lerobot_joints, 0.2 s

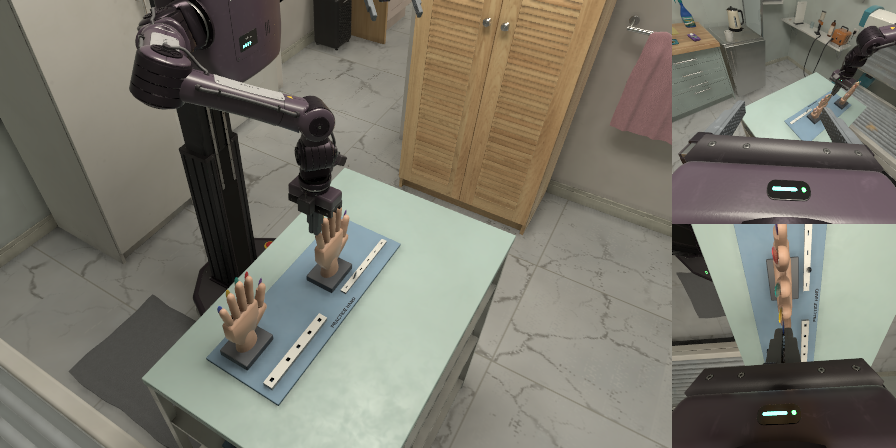R joints 111 47 -129 100 -67 8 -130, 485 -284 226, 0 -5 -100, 100 -1 0, 2. L joints -37 67 71 143 -56 19 -83, 415 218 518, 64 -65 -41, -69 -72 5, 110. Torso joints 917. Base. Camera 968 -987 1107, -36 60 -71, 86 52 0
{"right_j1.pos": 111.4, "right_j2.pos": 47.0, "right_j3.pos": -129.0, "right_j4.pos": 99.6, "right_j5.pos": -67.3, "right_j6.pos": 8.4, "right_j7.pos": -129.7, "right_grip.pos": 2, "left_j1.pos": -37.4, "left_j2.pos": 66.8, "left_j3.pos": 70.6, "left_j4.pos": 142.7, "left_j5.pos": -55.5, "left_j6.pos": 18.5, "left_j7.pos": -82.5, "left_grip.pos": 100, "t1.pos": 916.6, "forward.pos": 0.0, "left.pos": 0.0, "turn_left.pos": 0.0}

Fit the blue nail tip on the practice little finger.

{"right_j1.pos": 111.3, "right_j2.pos": 47.0, "right_j3.pos": -129.0, "right_j4.pos": 99.7, "right_j5.pos": -67.2, "right_j6.pos": 8.3, "right_j7.pos": -129.7, "right_grip.pos": 14, "left_j1.pos": -37.3, "left_j2.pos": 66.8, "left_j3.pos": 70.6, "left_j4.pos": 142.7, "left_j5.pos": -55.6, "left_j6.pos": 18.6, "left_j7.pos": -82.5, "left_grip.pos": 100, "t1.pos": 916.6, "forward.pos": 0.0, "left.pos": 0.1, "turn_left.pos": 0.0}
